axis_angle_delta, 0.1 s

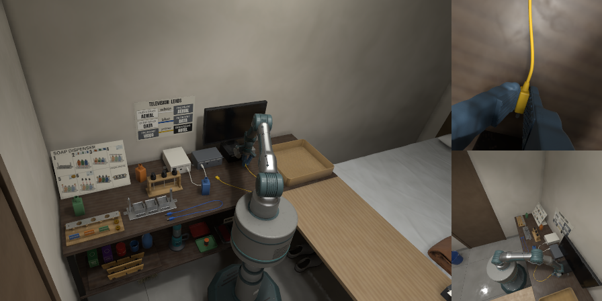R 587 -315 27, -1 4 -100, 14 99 4, 11. Base. Camera -753 919 1454, 64 -50 -59, -55 -83 10

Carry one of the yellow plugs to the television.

position: 0.1 0.0 -1.3; rotation: -0.39 -0.92 0.05 0.2; gripper: 0.0
base: 0.0 0.0 0.0
